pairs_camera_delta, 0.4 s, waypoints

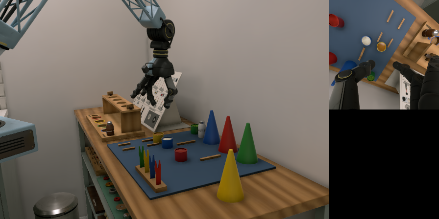R -19 -33 1230, -2 97 25, -76 -18 62, 48, tips 0 -37 176, 30 122 160, 0 34 178, -30 124 157. Base. Camera 411, -4 -97 -22

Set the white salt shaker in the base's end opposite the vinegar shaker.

position x=+119 y=+7 z=+10 rotation rx=-0.2 ry=-11.3 rz=-3.4 grip=+1 thumb thumb_x=+0 thumb_y=+0 thumb_z=+0 index index_x=+0 index_y=+4 index_z=-4 middle middle_x=+0 middle_y=+1 middle_z=+0 ring ring_x=+0 ring_y=-1 ring_z=+1 | base forward=+0 left=+0 turn_left=+0.0
